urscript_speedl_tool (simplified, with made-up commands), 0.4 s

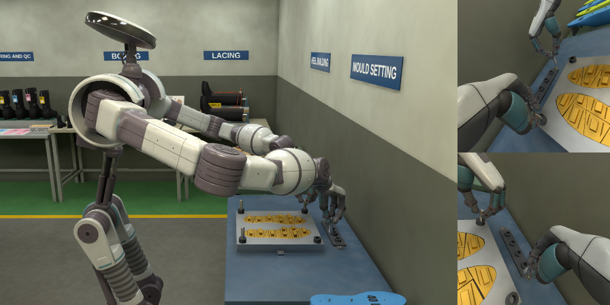R 378 614 1322, 4 100 2, 83 -4 56, 1, tips 22 46 153, 34 67 154, 9 67 155. L 323 632 1548, 6 100 -1, -82 5 57, 10, tips 22 -41 152, 34 -71 154, 9 -73 154. Base. Camera 1547, 0 26 97, 100 1 0

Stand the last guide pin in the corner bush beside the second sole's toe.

right: speedl(in_tool([0.008, -0.135, -0.009, -0.10, -0.01, 0.01]), a=5)
right: rq_move(255)
right: set_thumb([0.000, 0.000, 0.000])
right: set_index([0.000, 0.000, 0.000])
right: set_middle([0.000, 0.000, 0.000])
left: speedl(in_tool([-0.042, 0.051, -0.157, -0.02, 0.00, 0.00]), a=5)
left: rq_move(201)
left: set_thumb([0.000, 0.004, 0.002])
left: set_index([0.000, -0.011, 0.000])
left: set_middle([0.000, -0.006, 0.000])
set_base([0.000, 0.000, 0.000])
